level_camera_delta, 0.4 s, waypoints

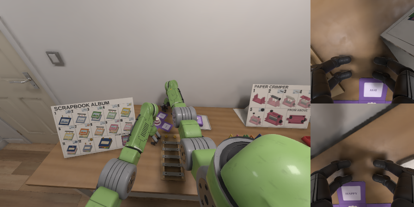R 118 645 672, 3 100 4, 86 0 -51, 46, tips 19 -31 131, 18 31 131, -18 30 130, -18 -31 130. L -39 645 410, -3 100 -4, -86 0 51, 46, tips 18 31 131, 18 -31 131, -18 -31 130, -18 31 130. Base. Camera 644, 0 64 77, 100 0 0

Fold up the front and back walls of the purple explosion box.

R498504498500500500500t500500500i500501500m500501500r500500500 L501503501500500500501t500500500i500500500m500500500r500500500 B500500500
